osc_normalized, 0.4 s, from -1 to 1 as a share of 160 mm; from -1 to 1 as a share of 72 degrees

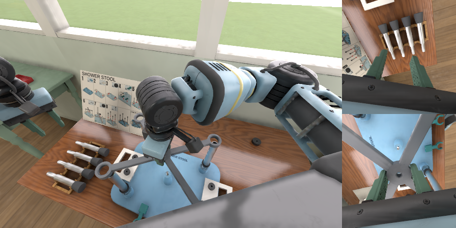R 351 -41 282, 0 -1 -100, -83 56 -1, 43. L 517 298 303, -1 -1 -100, -48 88 0, 45. Base. Camera 171 -19 653, 65 -16 -74, -24 -97 0

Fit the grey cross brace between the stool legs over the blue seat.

[-0.016, -0.028, -0.041, -0.007, 0.002, 0.000, 0.39, 0.000, 0.000, 0.000, 0.000, 0.000, 0.000, 0.18, 0.000, 0.000, 0.000]
